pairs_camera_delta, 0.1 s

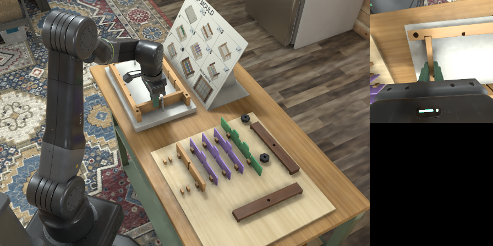R -110 -76 1433, 1 67 75, -43 -67 60, 11. Base. Camera 1084, -1 -67 -75

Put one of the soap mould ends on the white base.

position x=+0 y=+3 z=+3 rotation rx=+0.0 ry=+0.1 rz=+0.0 grip=-11 | base forward=+0 left=+0 turn_left=+0.0
